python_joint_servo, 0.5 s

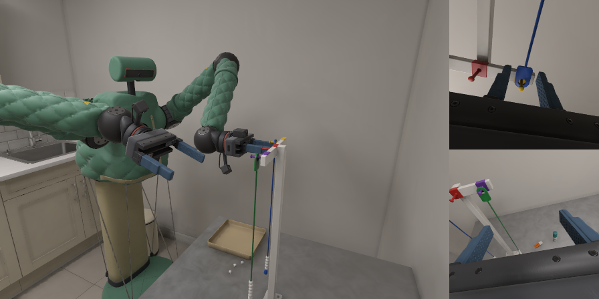R joints -17 115 18 116 42 -27 -104, 818 -491 470, 94 8 -34, 9 -100 0, 110. L joints 125 -6 -126 88 -145 77 123, 918 -236 462, 100 9 0, -9 100 0, 42. Torso joints 721. Camera 1167 -895 657, -50 82 -28, 85 52 1
right.servo_j([-0.305, 2.000, 0.310, 2.028, 0.731, -0.472, -1.818])
right.gripper.move(0.110)
left.servo_j([2.176, -0.103, -2.205, 1.539, -2.538, 1.351, 2.138])
left.gripper.move(0.042)
torso.move(0.721)

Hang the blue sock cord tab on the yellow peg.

right.servo_j([-0.303, 2.000, 0.309, 2.028, 0.732, -0.472, -1.819])
left.servo_j([2.202, -0.098, -2.180, 1.618, -2.522, 1.412, 2.153])
